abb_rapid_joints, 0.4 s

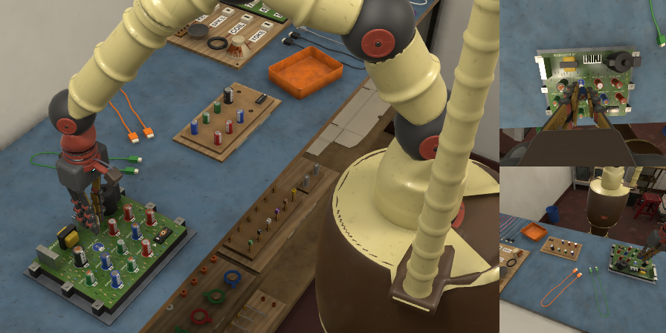R joints -21 32 26 83 -1 38 28, 618 221 874, 1 -1 -100, -12 -99 1, 16. Torso joints 245. Camera -86 982 1961, 31 -66 -69, -90 -44 1
MoveAbsJ [-20.7,31.7,26.1,83.3,-0.6,38.4,28.2], vmax, fine, tool0;
g_MoveTo 15.6;
Set_torso [245.4];

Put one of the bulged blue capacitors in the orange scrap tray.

MoveAbsJ [-13.4,25.0,27.3,89.5,-0.5,38.0,20.8], vmax, fine, tool0;
g_MoveTo 0.0;
